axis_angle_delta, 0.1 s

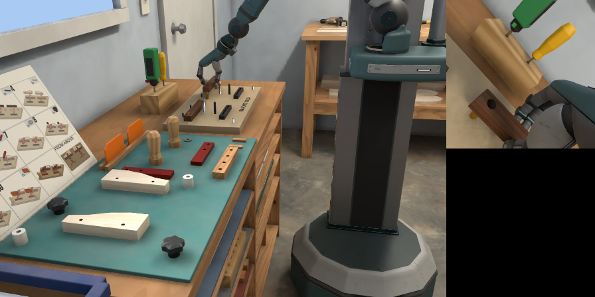R -1 -611 871, -11 -1 -99, 3 -100 0, 20, tips 15 29 124, 23 64 125, 5 64 125. Base. Camera 1553 -176 1284, -89 -23 -39, -23 97 -3

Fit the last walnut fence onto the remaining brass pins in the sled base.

position: -0.1 0.0 -0.2; gripper: 0.5; thumb: 0.4 3.0 -1.2; index: -0.2 -1.7 -0.6; middle: 0.0 -1.4 -0.6
base: 0.0 0.0 0.0
